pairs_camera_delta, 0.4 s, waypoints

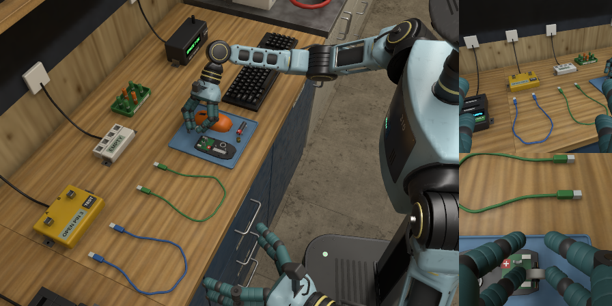R -96 -77 1194, -29 94 16, -90 -32 29, 15, tips 19 -16 131, 19 15 131, -19 16 131, -19 -16 131. L 16 180 676, -75 -37 55, 65 -55 52, 112, tips 19 66 131, 19 -66 131, -19 -66 131, -19 66 131. Base. Camera 960, -4 -62 -78

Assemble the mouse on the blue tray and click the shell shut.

R: position x=+17 y=+25 z=+1 rotation rx=-0.5 ry=+0.0 rz=-0.4 grip=+1 index index_x=+0 index_y=+0 index_z=+0 middle middle_x=+0 middle_y=-10 middle_z=-4 ring ring_x=+0 ring_y=+10 ring_z=-4 | L: position x=+0 y=+0 z=+0 rotation rx=+0.0 ry=-0.1 rz=+0.0 | base forward=+0 left=+0 turn_left=+0.0
